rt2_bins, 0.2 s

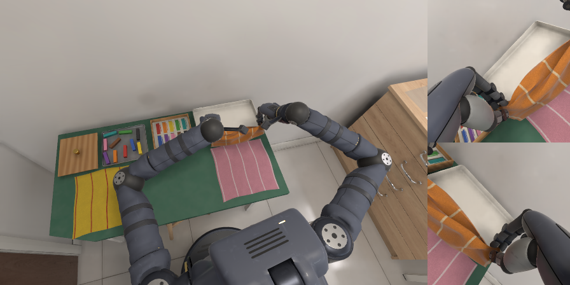R 531 -249 159, 0 0 -100, 98 20 0, 2, tips 15 38 124, 21 54 126, 4 57 125, -13 50 121, -28 52 109. L 539 -47 156, 0 0 -100, -96 26 0, 1, tips 15 -36 125, 22 -52 126, 4 -52 125, -13 -47 122, -28 -50 109. Base. Camera 110 106 924, 45 -16 -88, -28 -96 3

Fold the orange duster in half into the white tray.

0 128 128 128 128 128 128 253 128 128 128 128 128 128 128 128 128 128 128 128 128 128 128 128 128 128 128 128 128 254 128 128 128 128 128 128 128 128 128 128 128 128 128 128 128 128 128 128
